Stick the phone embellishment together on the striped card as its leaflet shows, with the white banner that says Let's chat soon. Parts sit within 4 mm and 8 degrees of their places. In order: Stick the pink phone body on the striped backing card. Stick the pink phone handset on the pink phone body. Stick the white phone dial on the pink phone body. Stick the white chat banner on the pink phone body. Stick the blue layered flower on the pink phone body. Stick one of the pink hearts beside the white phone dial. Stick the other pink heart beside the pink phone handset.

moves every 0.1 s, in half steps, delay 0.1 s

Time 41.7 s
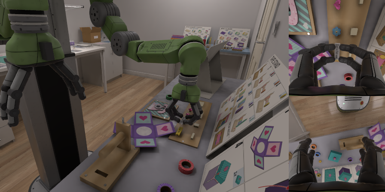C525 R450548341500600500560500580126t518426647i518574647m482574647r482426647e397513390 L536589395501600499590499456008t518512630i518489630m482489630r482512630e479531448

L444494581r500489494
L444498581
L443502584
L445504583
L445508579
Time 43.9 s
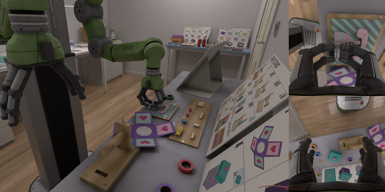C525 R450548341500600500560500580126t518426647i518574647m482574647r482426647e397514390 L512596431500600500590500456007t518512630i518489630m482489631r482512630e449539475

hold
Lt500498499i500505498m500505498r500494497
L499500503t500500499i500501500m500501500r500499500
Lt500501500i500499500m500499500r500501500
Lt500502500i500498500m500498500r500502500
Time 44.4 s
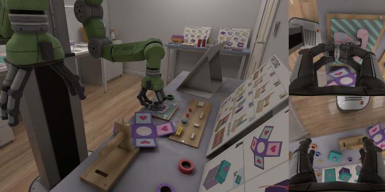C525 R450549341500600500560500580126t518426647i518574647m482574647r482426647e397514390 L512596431500600500590500456008t518513630i518489631m482488631r482513631e449539475

Lt500503500i500497500m500497500r500503500
Lt500506500i500493500m500493500r500506500
hold
Lt500503501
L498494501
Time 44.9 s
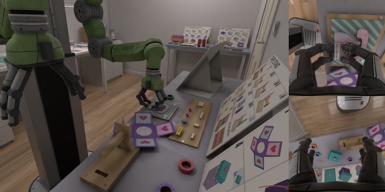C525 R450549341500600500560500580126t518426647i518574647m482574647r482426647e397514390 L512596431500600500590500456021t518519630i518482631m482482631r482518631e449539475

L498488501
L492490503
L486494507
L482498510
L486502509
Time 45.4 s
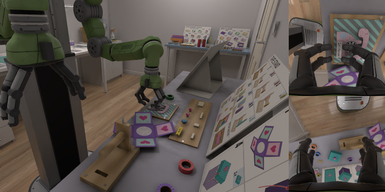C525 R450549341500600500560500580126t518426647i518574647m482574647r482426647e397514390 L509594432500600500590500456022t518519631i518481631m482481631r482519631e447539477

L491508505
L496510501
L498508501
L498508501
hold
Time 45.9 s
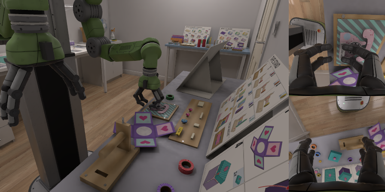C525 R450548341500600500560500580126t518426647i518574647m482574647r482426647e397514390 L509596433501600500590499456021t518519630i518481631m482481631r482518630e446539477

hold
Lr500501501
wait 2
L497496503t500506501i500495500m500495500r500507501
L498488501t500507501r500508501
L510476492
L524468483t500501500r500501500
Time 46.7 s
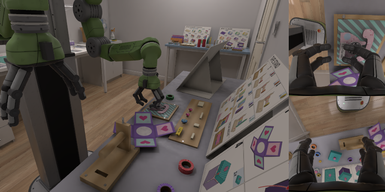C525 R450548341500600500560500580126t518426647i518574647m482574647r482426647e397514390 L509595432500600500590500456031t518524631i518477631m482477631r482524631e447539477

L546468469
L564474454
L576482446
L582488444
L584494443
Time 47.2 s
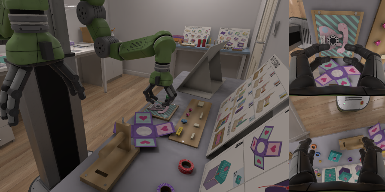C525 R450548341500600500560500580126t518426647i518574647m482574647r482426647e397514390 L525588421500600500590500456032t518524631i518476631m482476631r482524631e465536464

L580500444
L569506450
L554510462
L534514475
L517516488
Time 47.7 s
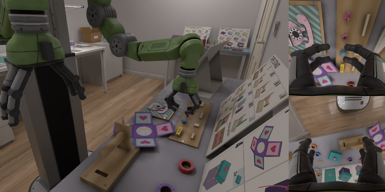C525 R450549341500600500560500580126t518426647i518574647m482574647r482426647e397514390 L544590408499600500590501456032t518524631i518476631m482476631r482524631e482531452

L505510496
hold
hold
hold
hold
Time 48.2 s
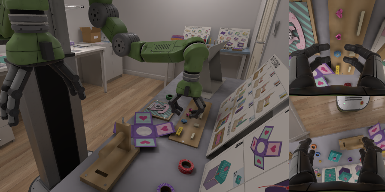C525 R450548341500600500560500580126t518426647i518574647m482574647r482426647e397514390 L545592407500600500590500456032t518524631i518476631m482476631r482524631e482531452

L501510497500496500500
L501520496500494500500
L499518498500496500500
L500512500
L498508501
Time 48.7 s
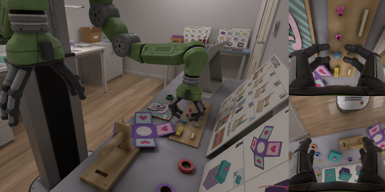C525 R450549341500600500560500580126t518426647i518574647m482574647r482426647e397514390 L545596406500600500591500458032t518524631i518476631m482476631r482524631e483532451

L498506501
L498504501
hold
hold
hold
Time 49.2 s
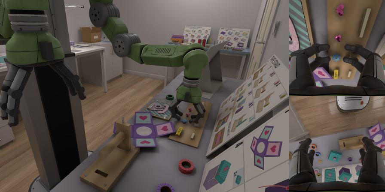C525 R450549341500600500560500580126t518426647i518574647m482574647r482426647e397514390 L545597406500600500591500458032t518524631i518476631m482476631r482524631e483532451

L499498503t500493500i500506500m500506500r500494500
Lt500488500i500511500m500512500r500489500
Lt500498499i500502499m500502499r500498499
L498498501t500498498i500504497m500504497r500496497
Li500503497m500503497r500497497
Lt500497499i500505498m500505498r500495498
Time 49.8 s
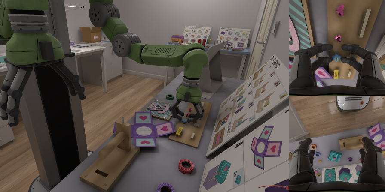C525 R450548341500600500560500580126t518426647i518574647m482574647r482426647e397514390 L545597406500600500591500458018t518517629i518483629m482483629r482517629e483532451

Lt500497499i500504499m500505498r500496499
Lt500496499i500504499m500507498r500494498
Li500504499m500508497r500493498
hold
hold
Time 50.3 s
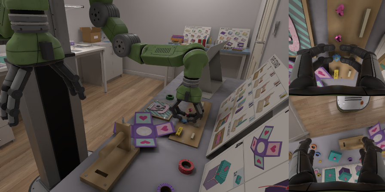C525 R450548341500600500560500580126t518426647i518574647m482574647r482426647e397514390 L545597406500600500591500458007t518512628i518490627m482483630r482516629e483532451

hold
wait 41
L498494501
L497488503
L494478508
L488470519
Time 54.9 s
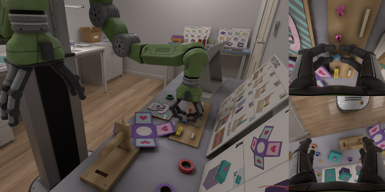C525 R450549341500600500560500580126t518426647i518574647m482574647r482426647e397514390 L545595406500600500591500458005t518512628i518491627m482484630r482517630e482532452

L472470542
L458474561500502500500
L447482578
L441488586501502502500
L439496591
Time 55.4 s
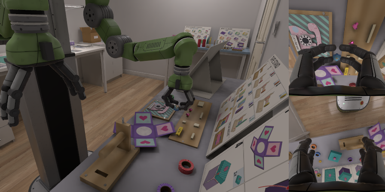C525 R450548341500600500560500580126t518426647i518574647m482574647r482426647e397513390 L533588423500600499590499457005t518512628i518491627m482484630r482517630e468536464

L438502590503502501500
L447508578
L458514561501502502500
L472518542
L483518523
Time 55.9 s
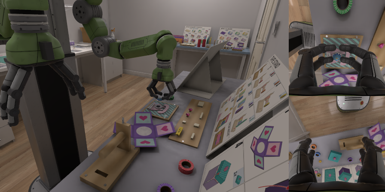C525 R450548341500600500560500580126t518426647i518574647m482574647r482426647e397514390 L522590441500600499590499456005t518512628i518491627m482484630r482517630e451538474

L493510509
hold
hold
hold
hold
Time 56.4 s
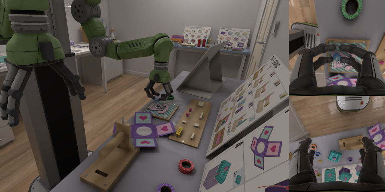C525 R450548341500600500560500580126t518426647i518574647m482574647r482426647e397514390 L520592443500600500590500456005t518512628i518491627m482484630r482517630e450538474

hold
L496508501502502499500
L496516501502504499500
L498514501500504500500
L499510503
L499508503
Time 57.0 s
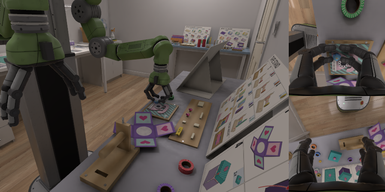C525 R450549341500600500560500580126t518426647i518574647m482574647r482426647e397514390 L520596443499600500589501454005t518512628i518491627m482484630r482517630e450539474

L498508501
L498506501
L498504501
L498504501
hold
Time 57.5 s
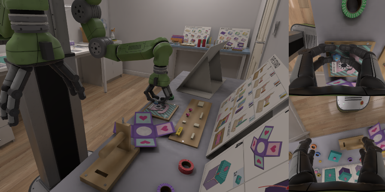C525 R450548341500600500560500580126t518426647i518574647m482574647r482426647e397514390 L520597443500600500589500454005t518512628i518491627m482483630r482517630e450539474

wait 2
Lt500501500i500499500m500506497r500494497
L498502501t500504501i500495502m500502499r500498499
Lt500507502i500490503m500498500r500503500
Lt500507502i500490503m500496501r500504501
Lm500495501r500505501
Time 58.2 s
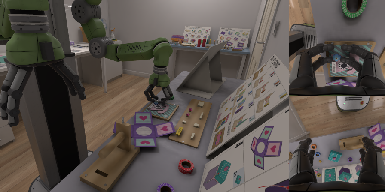C525 R450549341500600500560500580126t518426647i518574647m482574647r482426647e397514390 L520597443500600500589500454020t518518630i518483629m482482630r482518630e450539474

Lm500497501r500503501
L499496503t500499501i500500501m500501501r500499501
L499490503t500499500m500502500r500498500
L500484500499498498500t500499500
L504478494499488498500
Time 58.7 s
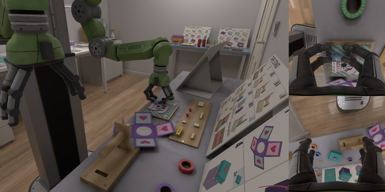C525 R450548341500600500560500580126t518426647i518574647m482574647r482426647e397514390 L520595443500600500589500454023t518519630i518480631m482481631r482519631e450539474

L511474488500476500500
L526474476500460500500
L539476465500446500500
L547482460500440500500
L550486455500440500500
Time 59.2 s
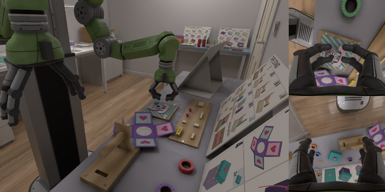C525 R450548341500600500560500580126t518426647i518574647m482574647r482426647e397514390 L530589435500600500600500499022t518519631i518481631m482481631r482519630e460538469

L550490455500440500500
L550494455500440500500
L550496455499440498500
L552498454497440499500
L551502452497440499500
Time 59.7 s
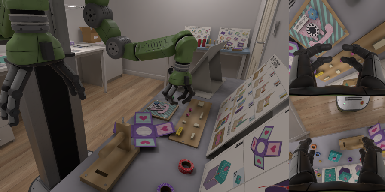C525 R450548341500600500560500580126t518426647i518574647m482574647r482426647e397514390 L543588423499600501587500548022t518519631i518481631m482481631r482519630e476536460

L548504456499440498500
L542508462499440498500
L532512470499442498500
L519514483499454498500
L508512493497468499500
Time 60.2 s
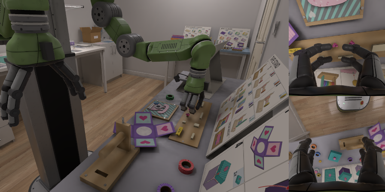C525 R450549341500600500560500580126t518426647i518574647m482574647r482426647e397514390 L553591413499600501551500586022t518519631i518481631m482481631r482519630e487532452

L501506497497484499500
hold
hold
hold
hold
L501506497500498500500
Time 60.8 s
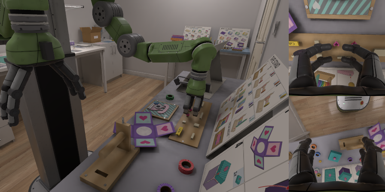C525 R450548341500600500560500580126t518426647i518574647m482574647r482426647e397514390 L553592413500600500545500589022t518519631i518481631m482481631r482519630e487532452

L504516494500496500500
L503516497
L500514500
L500508500
L498506501
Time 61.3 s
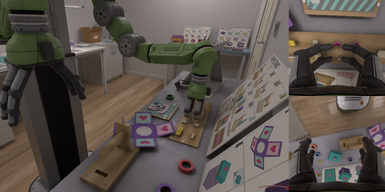C525 R450549341500600500560500580126t518426647i518574647m482574647r482426647e397514390 L554596412499600500543500590022t518519631i518481631m482481631r482519630e488532451

hold
hold
hold
Lt500496500i500505500m500505500r500495500
hold
Lt500496500i500505500m500505500r500495500
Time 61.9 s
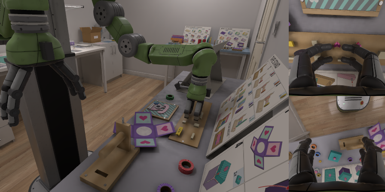C525 R450548341500600500560500580126t518426647i518574647m482574647r482426647e397514390 L554597412500600500543500590015t518516631i518485631m482485631r482515630e488532451

Lt500497500i500505500m500505500r500495500
Lt500497500i500505500m500505500r500495500
Lt500502500i500500499m500505500r500495500
Li500500499m500505500r500495500
Lm500505500r500495500
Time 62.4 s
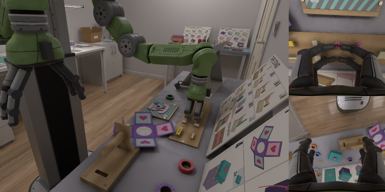C525 R450549341500600500560500580126t518426647i518574647m482574647r482426647e397514390 L554597412500600500543500590013t518516631i518486631m482491631r482509631e488532451

Lt500499500m500502500r500498500
Lt500496499i500504498m500502498r500498498
Lt500495498i500506497m500504497r500496497
hold
Lt500496499i500507498m500504498r500496498
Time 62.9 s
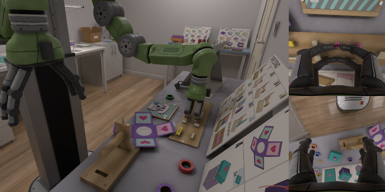C525 R450548341500600500560500580126t518426647i518574647m482574647r482426647e397514390 L554597412500600500543500590011t518514630i518487630m482494630r482506630e488532451

hold
L498496501
L498492501t500496498i500507497
L495484504
L489476506
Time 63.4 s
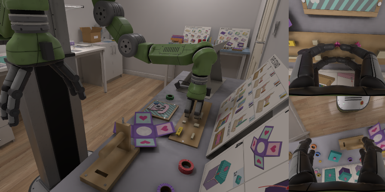C525 R450549341500600500560500580126t518426647i518574647m482574647r482426647e397514390 L554594412500600500543500590011t518514631i518487631m482494630r482506630e488532452

L477472512
L459470521
L443474531
L430480537
L425488541
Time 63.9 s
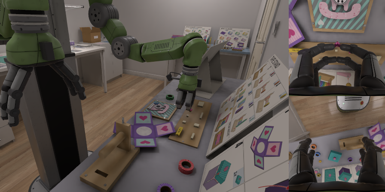C525 R450548341500600500560500580126t518426647i518574647m482574647r482426647e397513390 L542588418500600499543500590011t518514631i518487631m482494630r482506630e477537458

L422496542
L429504538503502501500
L441510531
L457516524
L476518515
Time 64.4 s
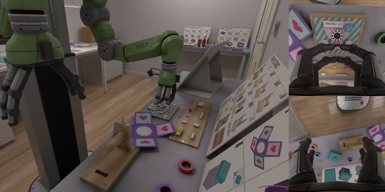C525 R450548341500600500560500580126t518426647i518574647m482574647r482426647e397514390 L525589427501600500544500590011t518514631i518487631m482494630r482506630e461541467

L487514507
hold
hold
hold
hold
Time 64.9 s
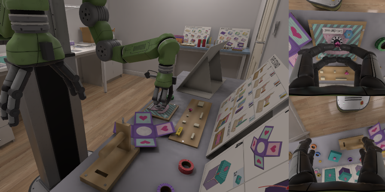C525 R450549341500600500560500580126t518426647i518574647m482574647r482426647e397514390 L524591428500600501544500590011t518514631i518487631m482494630r482506630e460541468

hold
L500508500497498499500
L502518499
L501516502
L499512503
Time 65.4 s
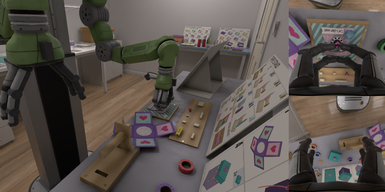C525 R450549341500600500560500580126t518426647i518574647m482574647r482426647e397514390 L524594428500600500543500590011t518514631i518487631m482494630r482506630e459542469

L498508501
L498506501
L498506501
L498506501
hold
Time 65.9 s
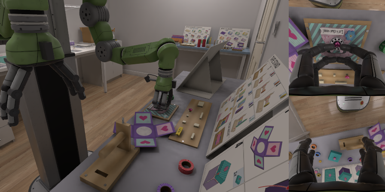C525 R450548341500600500560500580126t518426647i518574647m482574647r482426647e397514390 L524596428500600500543500590011t518514631i518487631m482494630r482506630e459542469

hold
Lt500498499i500503498m500502499r500498499
L499504503t500500501i500501500m500501500r500499500
Lt500501500i500499500m500499500r500501500
Lt500502501i500498501m500498500r500502500
Lt500503500i500497500m500497499r500503499
Lt500504500i500497501m500497500r500503500
